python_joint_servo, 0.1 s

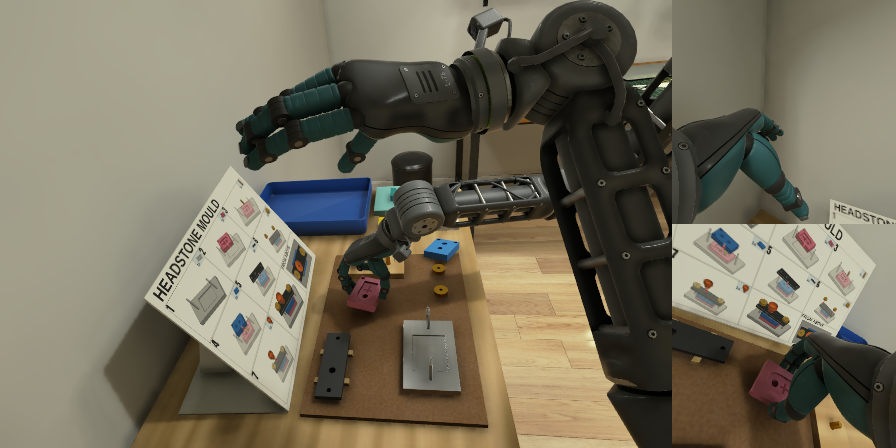R joints 10 19 -19 94 -2 -68 41, 562 -251 876, 0 0 -100, 95 -31 0, 51, tips 15 13 124, 23 79 125, 6 79 125, -10 40 60. L joints 37 5 -48 121 -41 -94 81, 559 30 1296, 81 -15 -57, -52 -64 -57, 96, tips 15 12 123, 21 -106 124, 4 -106 125, -13 -107 122. Torso joints 560. Camera 465 371 1435, 18 -83 -53, -98 -14 -13
right.servo_j([0.174, 0.325, -0.332, 1.649, -0.039, -1.192, 0.707])
right.gripper.move(0.051)
right.move_thumb(0.015, 0.013, 0.124)
right.move_index(0.023, 0.079, 0.125)
right.move_middle(0.006, 0.079, 0.125)
right.move_ring(-0.010, 0.040, 0.060)
left.servo_j([0.644, 0.080, -0.833, 2.105, -0.716, -1.649, 1.420])
left.gripper.move(0.096)
left.move_thumb(0.015, 0.012, 0.123)
left.move_index(0.021, -0.106, 0.124)
left.move_middle(0.004, -0.106, 0.125)
left.move_ring(-0.013, -0.107, 0.122)
torso.move(0.560)

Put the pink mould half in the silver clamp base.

right.servo_j([0.190, 0.437, -0.337, 1.724, 0.208, -1.156, 0.461])
right.gripper.move(0.036)
right.move_thumb(0.016, 0.035, 0.121)
right.move_index(0.022, 0.068, 0.124)
right.move_middle(0.006, 0.068, 0.122)
right.move_ring(-0.010, 0.041, 0.058)
left.servo_j([0.644, 0.080, -0.833, 2.104, -0.716, -1.649, 1.420])
